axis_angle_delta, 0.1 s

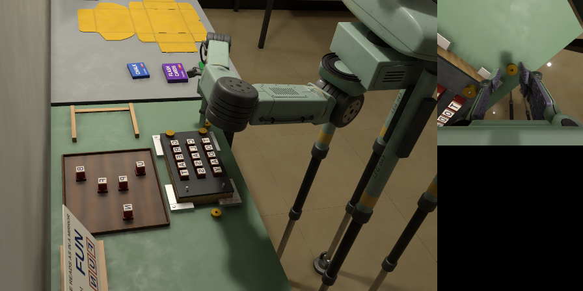R 485 -244 45, 0 0 -100, -73 -68 0, 38. Base. Camera 881 838 879, -30 -71 -63, -95 28 14

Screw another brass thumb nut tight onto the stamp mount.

position: -0.2 0.0 -1.0
base: 0.0 0.0 0.0
